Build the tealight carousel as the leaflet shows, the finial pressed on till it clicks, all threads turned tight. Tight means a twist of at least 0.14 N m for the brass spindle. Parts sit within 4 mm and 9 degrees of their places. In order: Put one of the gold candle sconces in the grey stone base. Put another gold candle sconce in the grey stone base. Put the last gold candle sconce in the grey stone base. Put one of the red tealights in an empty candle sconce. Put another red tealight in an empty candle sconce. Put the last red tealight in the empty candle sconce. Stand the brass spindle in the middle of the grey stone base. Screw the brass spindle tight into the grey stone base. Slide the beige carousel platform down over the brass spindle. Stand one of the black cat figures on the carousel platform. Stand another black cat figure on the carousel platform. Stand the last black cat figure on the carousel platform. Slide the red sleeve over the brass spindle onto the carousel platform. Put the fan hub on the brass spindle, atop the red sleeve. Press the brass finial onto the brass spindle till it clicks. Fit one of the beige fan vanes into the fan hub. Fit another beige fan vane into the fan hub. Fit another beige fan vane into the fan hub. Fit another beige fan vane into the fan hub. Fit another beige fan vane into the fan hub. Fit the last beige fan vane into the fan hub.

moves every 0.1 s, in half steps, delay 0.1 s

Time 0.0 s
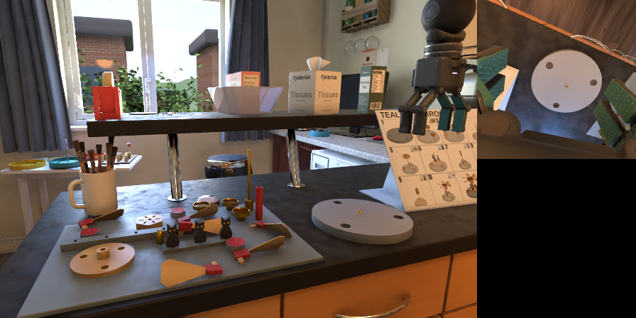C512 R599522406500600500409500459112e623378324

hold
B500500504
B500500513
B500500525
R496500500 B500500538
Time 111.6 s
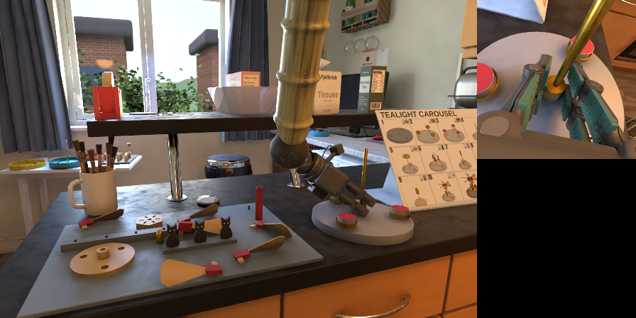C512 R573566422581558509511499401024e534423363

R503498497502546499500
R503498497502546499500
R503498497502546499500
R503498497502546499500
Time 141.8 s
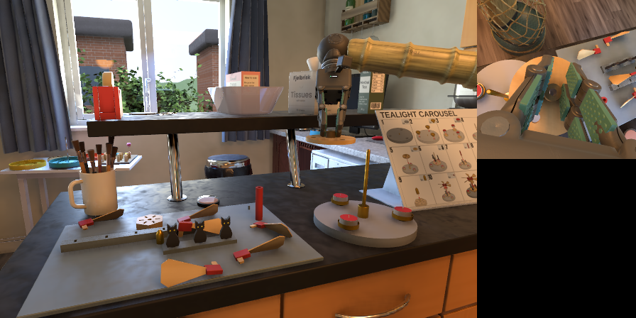C512 R552519419484576437403501525020e664492399

R571508496500502500500
R573508495
R568508497498500501500
R553508499
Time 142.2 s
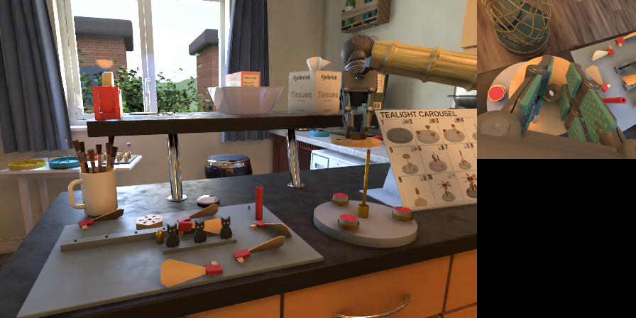C512 R567520417483577438404500526020e675500392

R538508498500498500500
R520512496
R506516498
R499520496
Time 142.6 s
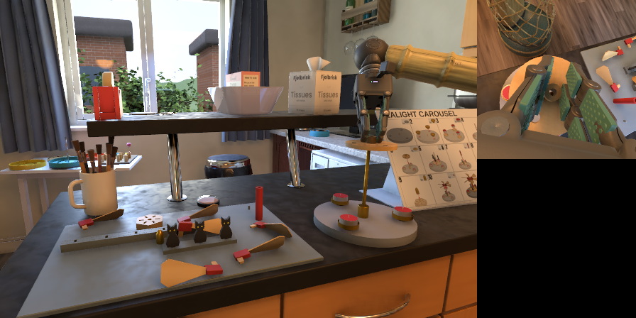C512 R574523417483576437403500525020e681504388

R497524497
R498540494e509498494
R498562494
R497586497
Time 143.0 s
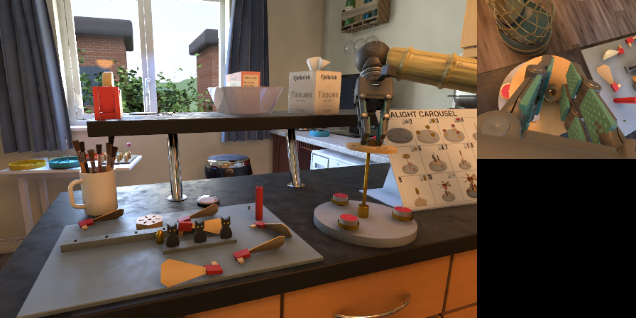C512 R575524418482577439403498525020e682504388

R500508511498500501500
R500508511
hold
hold
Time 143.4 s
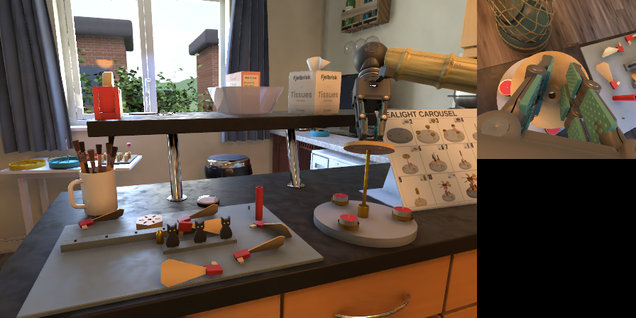C512 R574525420482577438403497525020e682504388

R498496484
R489488478501500497500
R484478470
R481468462502500495500
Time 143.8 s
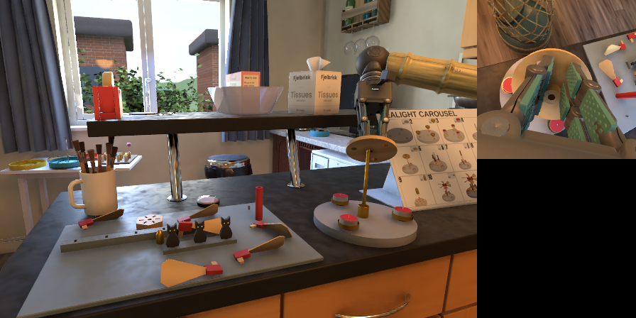C512 R576526421482576438403498525020e682504387

R483464462502500495500
R485468467500500496500
R487482477
hold
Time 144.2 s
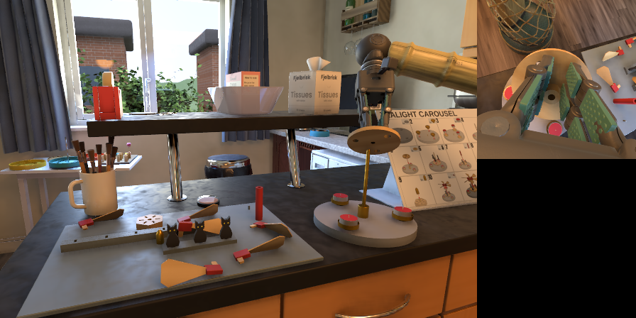C512 R574520416484578439403500525020e681503388

hold
R498500501
R499500503500500500500
R498496501507500497500
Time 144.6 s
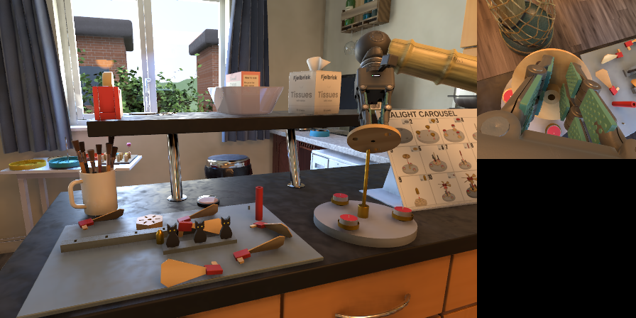C512 R574519414484578439403500525020e681503389

R496490500516500496500
R494478496526500494500
R493470492533500491500
R492468490537500490500
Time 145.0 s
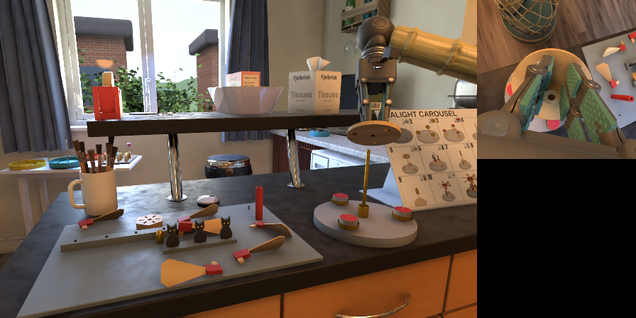C512 R573515413487586451403500526020e680503389

R492472490533500491500
R495480493524500495500
R499488496514500497500
R500496500506500498500
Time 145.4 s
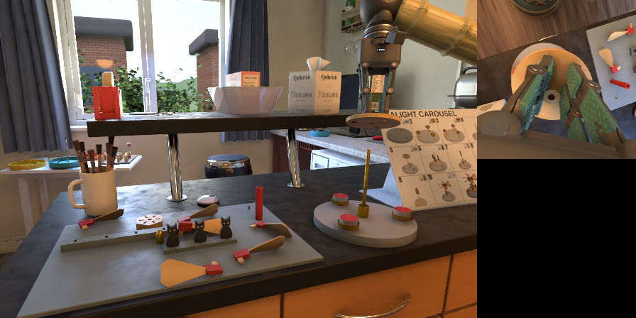C512 R571509411492595471403500525020e678501390

hold
hold
hold
hold
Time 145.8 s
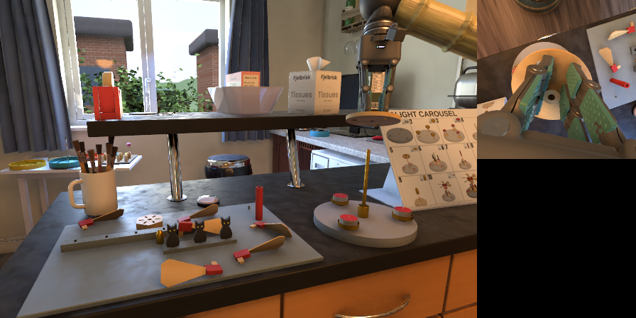C512 R571509410493596473403500525020e678501390

hold
R506506510
R506506510
R505502507
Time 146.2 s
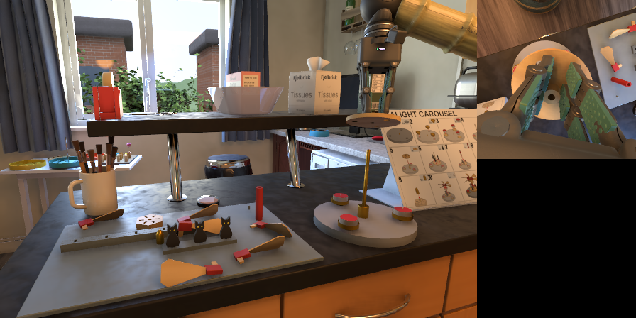C512 R572510412493596472403500526020e679502390

R503500501502500499500
R501500497
R499498496
hold
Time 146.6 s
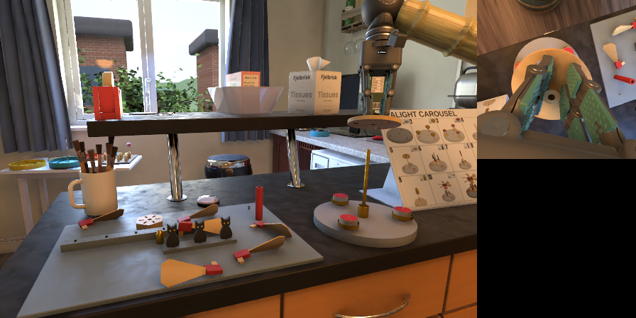C512 R573511414493596473403500526020e680502389

hold
hold
hold
hold
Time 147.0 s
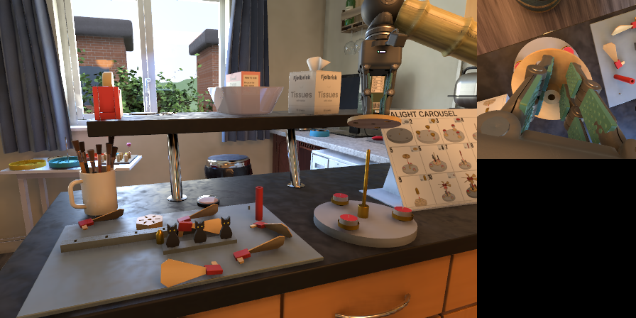C512 R573510414493596473403500526020e679502390

R495500493
R491500495500502500500
R485502495500506500500
R480502497502508499500
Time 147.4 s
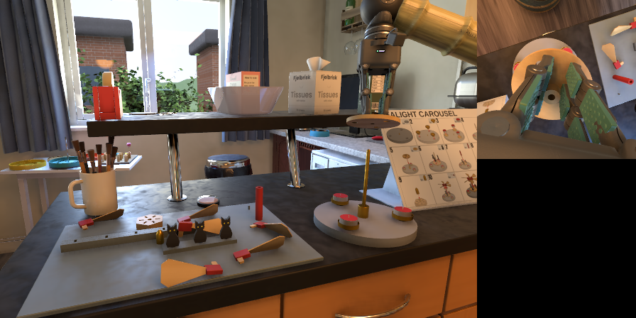C512 R572510413493596473404500527020e679502390

R477504496502508499500
R472504494500510500500
R467504493501514502500
R464504495503516501500
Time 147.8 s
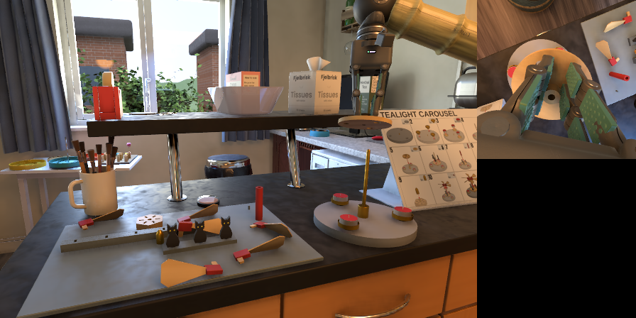C512 R566511412491596474406501534020e677500392

R458506493502518499500
R456506492502520499500
R451506489502520499500
R450508487502522499500
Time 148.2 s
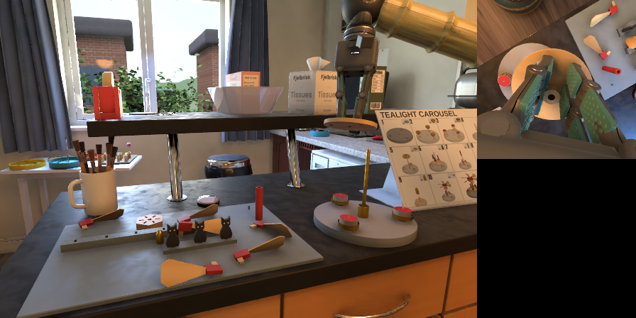C512 R557512410489597478412501547020e673497394

R448508488502524499500
R445508487502526499500
R444508483502528499500
R443508481502530499500
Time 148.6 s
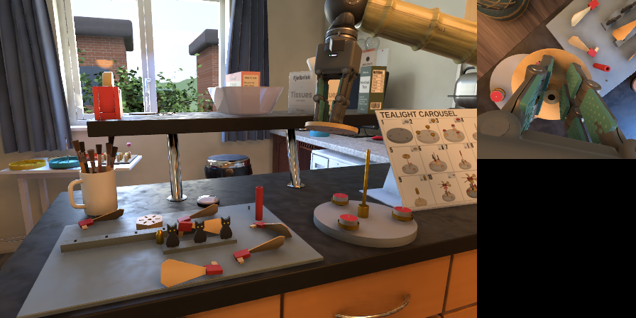C512 R545514407487597482422501562020e667493397

R441510482502530499500
R440510478502532499500
R440508472502532499500e462470513
R440508472504534499500e460464513
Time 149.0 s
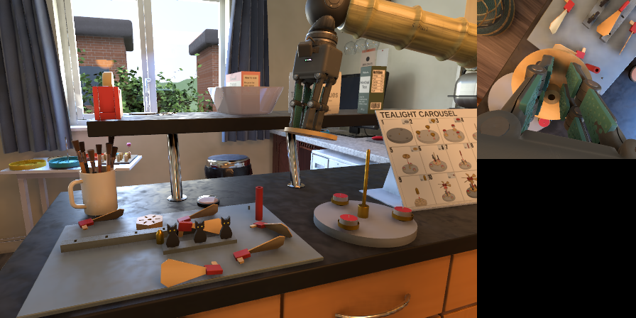C512 R532517403484598486439501579020e659488401

R440510472504536499500e458466514
R442512471501536497500e454466514
R444514472501536497500e453460512
R444514472501538497500e451456511
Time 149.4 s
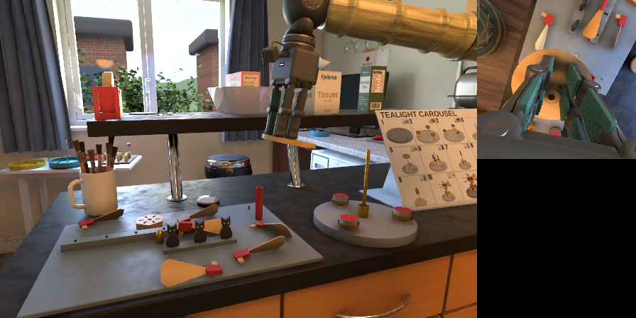C512 R519519397484598493462501593020e649480404

R446514472501540497500e450456509
R445514470501540497500e445452507
R448516471499542498500e443448503
R450516472499542498500e444444500
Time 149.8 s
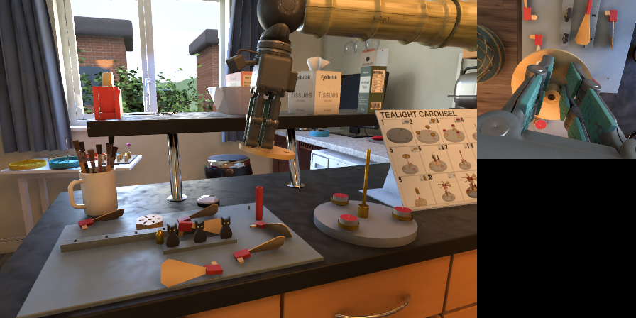C512 R507523391486599499492500600020e637470406

R450516472499542498500e439442498
R452518471499544498500e433440494
R453518473499544498500e436440491
R458518476499542498500e435440487
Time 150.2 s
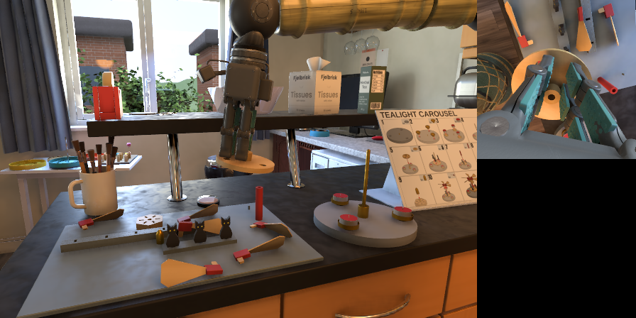C512 R496528386488599503525500597020e623457406

R462518479499540498500e438440484
R463518478499540498500e434442481
R464518480499542496500e436444478
R465518482497542497500e434446474
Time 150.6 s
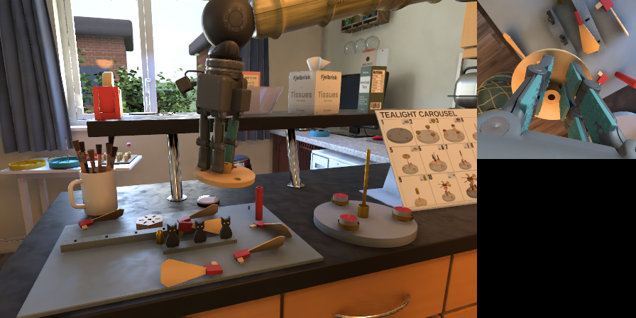C512 R488532381492599506554500584020e608444402

R467518483497540499500e438448473
R469516482499540498500e439450470
R468516485499540498500e438454468
R468518485497542499500e438458468
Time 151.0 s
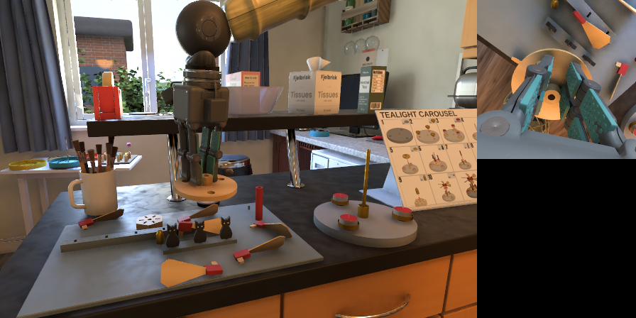C512 R481536378496600507578499563020e594432396

R469518486497542499500e439460466
R470518488497542499500e441464465
R472518489496544501500e443468464
R471516492496546501500e443472464
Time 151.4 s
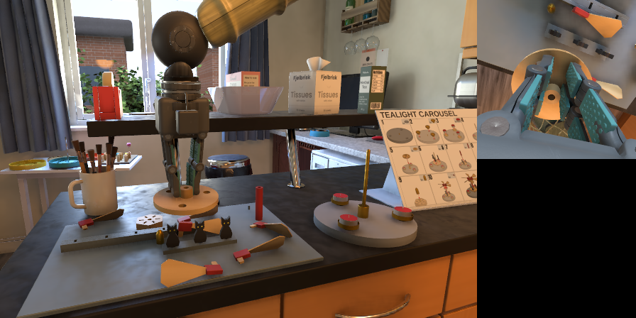C512 R474541375499600506594499535020e580424389

R471518492497546499500e443476464
R470518495497548499500e443480464
R468518495496550501500e446484467
R470516499496550501500e452486470
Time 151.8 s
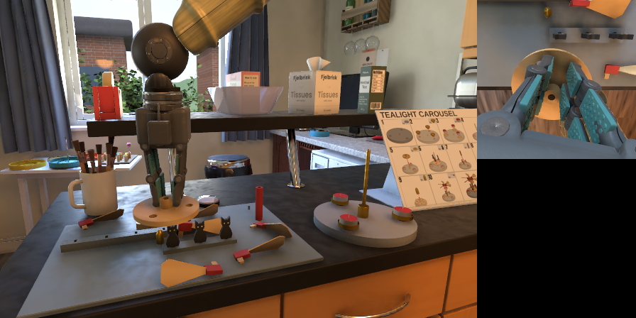C512 R468545374501600504600499499020e567418381

R472514500496548501500e454490471
R475512503496546501500e462494474
R476510505499544503500
R476508505499542503500
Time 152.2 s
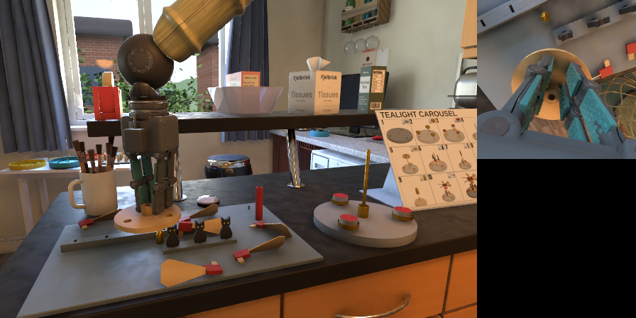C512 R462548375501600501593499463020e557416375

R478506504499538503500
R481504507498534501500
R483504507498530501500e480498486
R485502506499526503500e482496486
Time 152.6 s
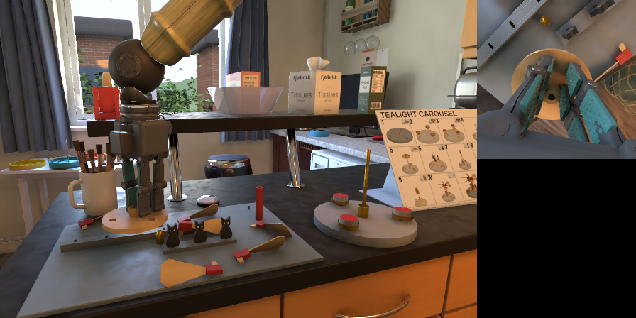C512 R457550376500600500579500438020e552416371

R487502505499522503500
R489500504499520503500
R491500506500516500500
R493498503500512500500
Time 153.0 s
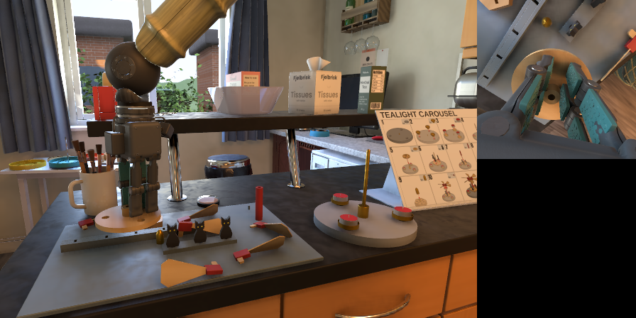C512 R454550377499600499567500426020e548416369

R494498500500510500500
hold
R500500500500502500500
hold
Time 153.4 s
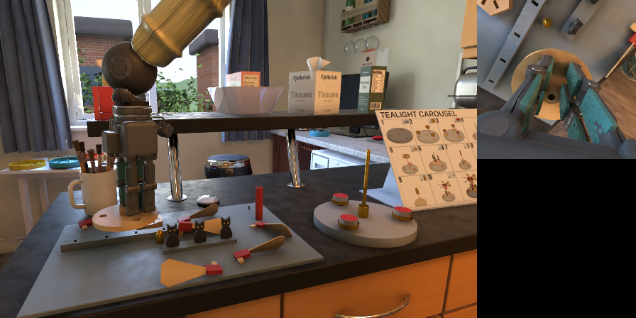C512 R453550378499600500563500422020e547416368

hold
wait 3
R499498498
R499496496
R497492493
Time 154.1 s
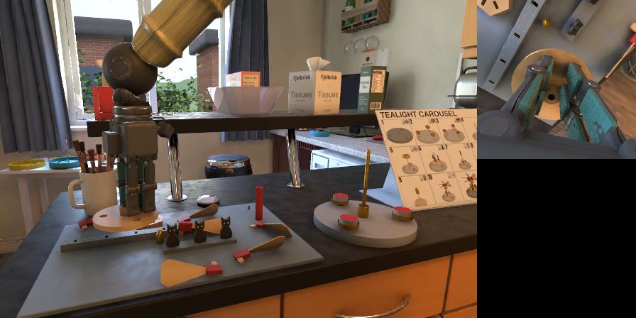C512 R453550378499600499563500422020e547416368

hold
R499496496
hold
hold
